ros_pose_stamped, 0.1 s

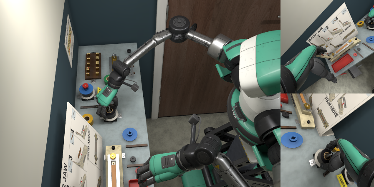R 620 -194 47, 0 1 -100, 80 60 1, 49, tips 16 13 124, 24 76 125, 6 76 125, -10 43 56, -22 42 51. L 481 228 299, 0 0 -100, -99 16 0, 96, tips 15 12 123, 21 -106 124, 4 -106 125, -13 -107 122, -28 -104 102. Camera 589 537 1115, -9 -60 -79, -99 16 0
right_pose: {position: {x: 0.6202, y: -0.1944, z: 0.0471}, orientation: {x: -0.447, y: -0.894, z: -0.006, w: 0.001}}
right_gripper: {position: 0.0487}
right_thumb: {thumb_x: 0.0158, thumb_y: 0.0126, thumb_z: 0.1245}
right_index: {index_x: 0.0239, index_y: 0.0761, index_z: 0.1253}
right_middle: {middle_x: 0.0059, middle_y: 0.0765, middle_z: 0.1248}
right_ring: {ring_x: -0.0100, ring_y: 0.0431, ring_z: 0.0559}
right_little: {little_x: -0.0218, little_y: 0.0418, little_z: 0.0512}
left_pose: {position: {x: 0.4810, y: 0.2280, z: 0.2991}, orientation: {x: -0.647, y: 0.762, z: -0.001, w: 0.000}}
left_gripper: {position: 0.0960}
left_thumb: {thumb_x: 0.0151, thumb_y: 0.0120, thumb_z: 0.1231}
left_index: {index_x: 0.0211, index_y: -0.1057, index_z: 0.1242}
left_middle: {middle_x: 0.0040, middle_y: -0.1062, middle_z: 0.1253}
left_ring: {ring_x: -0.0125, ring_y: -0.1069, ring_z: 0.1215}
left_little: {little_x: -0.0281, little_y: -0.1044, little_z: 0.1022}

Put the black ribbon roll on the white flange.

right_pose: {position: {x: 0.6201, y: -0.1954, z: 0.0478}, orientation: {x: -0.447, y: -0.894, z: -0.006, w: 0.002}}
right_gripper: {position: 0.0468}
right_thumb: {thumb_x: 0.0157, thumb_y: 0.0115, thumb_z: 0.1245}
right_index: {index_x: 0.0239, index_y: 0.0772, index_z: 0.1253}
right_middle: {middle_x: 0.0059, middle_y: 0.0776, middle_z: 0.1250}
right_ring: {ring_x: -0.0102, ring_y: 0.0434, ring_z: 0.0556}
right_little: {little_x: -0.0211, little_y: 0.0409, little_z: 0.0520}
left_pose: {position: {x: 0.4812, y: 0.2279, z: 0.2989}, orientation: {x: -0.647, y: 0.762, z: -0.001, w: 0.000}}
